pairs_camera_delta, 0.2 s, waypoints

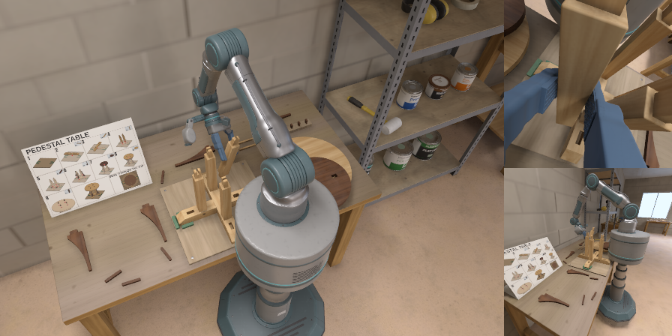R -105 -42 1665, 31 94 14, -82 34 -47, 33. Base. Camera 2247, 2 -62 -79

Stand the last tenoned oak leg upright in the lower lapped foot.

position x=+21 y=+39 z=-27 rotation rx=-5.1 ry=+11.0 rz=-1.1 grip=-33 | base forward=+0 left=+0 turn_left=+0.0
